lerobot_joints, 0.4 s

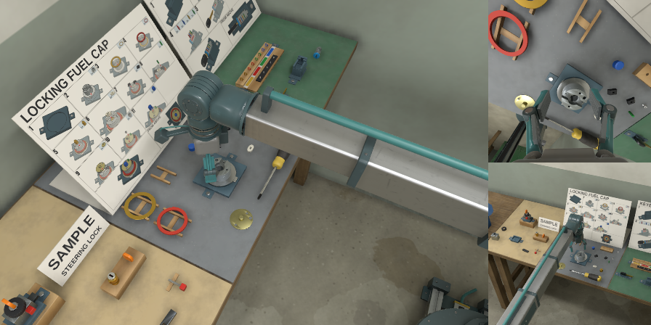R joints 26 93 209 187 0 -92 145, 816 -381 65, 0 0 -100, 14 -99 0, 67. Torso joints 589. Base. Camera 748 157 828, -2 -58 -81, -100 2 1
{"j1.pos": 26.4, "j2.pos": 92.5, "j3.pos": 208.7, "j4.pos": 186.6, "j5.pos": -0.1, "j6.pos": -92.2, "j7.pos": 145.4, "grip.pos": 70, "t1.pos": 588.9, "forward.pos": 0.0, "left.pos": 0.0, "turn_left.pos": 0.0}

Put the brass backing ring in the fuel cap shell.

{"j1.pos": 20.9, "j2.pos": 92.6, "j3.pos": 246.0, "j4.pos": 224.8, "j5.pos": 0.2, "j6.pos": -92.3, "j7.pos": 89.7, "grip.pos": 87, "t1.pos": 588.9, "forward.pos": 0.0, "left.pos": 0.0, "turn_left.pos": 0.0}
